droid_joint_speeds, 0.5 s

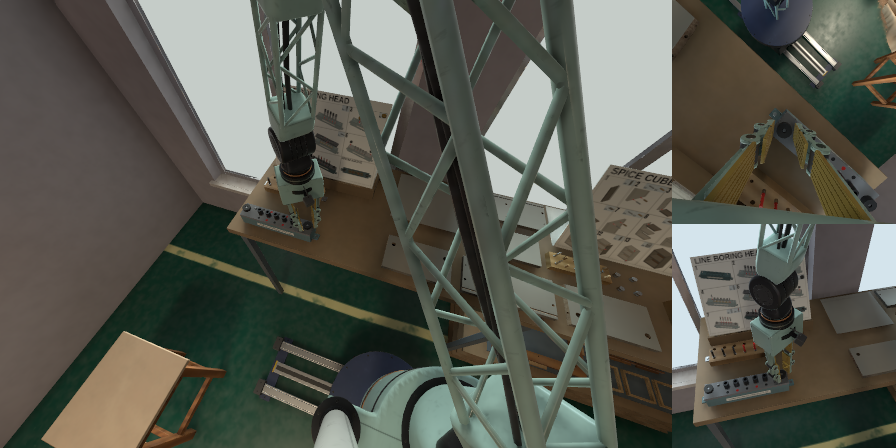R joints -49 40 123 0 17 -166, 447 479 87, 0 0 -100, -57 82 0, 38. Torso joints 225. Base. Camera 46 233 781, 52 18 -84, 33 -94 0

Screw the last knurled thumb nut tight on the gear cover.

[0.00, 0.00, 0.00, 0.00, 0.00, 0.00, 1.00, 0.000, 0.000, 0.000, 0.000]
